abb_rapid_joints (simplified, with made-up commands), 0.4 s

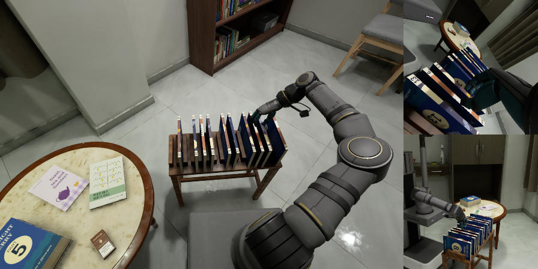R joints 62 71 71 70 -22 82 -97, 497 -101 648, -1 11 -99, -3 99 11, 18, tips 12 24 104, 20 55 105, 6 55 105. Torso joints 271. Base. Camera 14 154 1235, 60 -3 -80, -5 -100 0
MoveAbsJ [62.2,71.3,70.9,69.9,-21.9,82.2,-96.6], v10, fine, tool0;
g_MoveTo 17.9;
Set_thumb [12.3,24.3,104.5];
Set_index [19.7,54.7,105.3];
Set_middle [5.5,54.8,105.1];
Set_torso [271.3];
Set_base [0.0,0.0,0.0];

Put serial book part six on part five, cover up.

MoveAbsJ [61.0,74.5,68.4,70.8,-23.5,78.9,-98.7], v100, fine, tool0;
g_MoveTo 17.8;
Set_thumb [12.4,24.0,104.5];
Set_index [19.7,54.7,105.4];
Set_middle [5.5,54.6,105.5];
Set_base [-0.1,-0.1,0.0];
